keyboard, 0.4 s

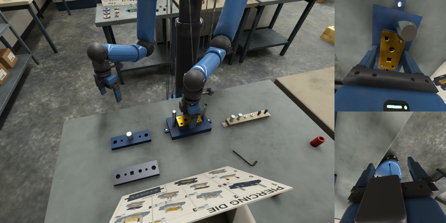R -294 554 566, -4 100 -6, -86 0 51, 94. L 84 586 437, 0 100 0, 26 0 -97, 70. Base. Camera 645, -2 77 64, 100 3 0

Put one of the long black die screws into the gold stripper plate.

L> r12 x40
